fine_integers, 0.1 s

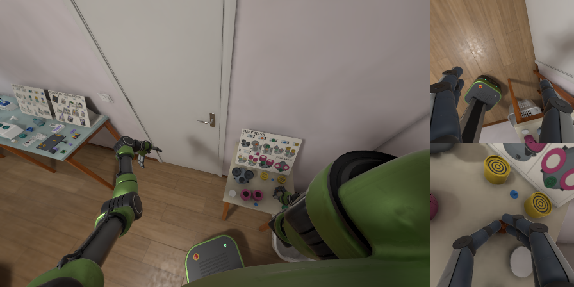R 320 -551 829, 66 -15 -74, 17 -93 34, 4, tips 0 -11 145, 12 8 146, -12 13 146. L 717 220 1031, 5 0 -100, 55 -84 3, 126, tips 0 75 145, 12 -74 147, -12 -74 147. Base. Camera 106 -25 1832, 59 -19 -79, -30 -95 0
31976,-55102,82925,26727,4087,9847,400,0,-1058,14491,1152,804,14647,-1151,1299,14645,71694,22012,103103,29972,8925,688,12610,0,7517,14544,1151,-7408,14654,-1152,-7408,14653,0,0,0

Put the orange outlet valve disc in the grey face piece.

34826,-50711,85286,26744,4319,9898,348,0,-1011,14480,1151,884,14646,-1151,1301,14593,71682,22067,103085,29958,8921,673,12610,0,7520,14542,1151,-7410,14652,-1152,-7410,14652,-3,6,5
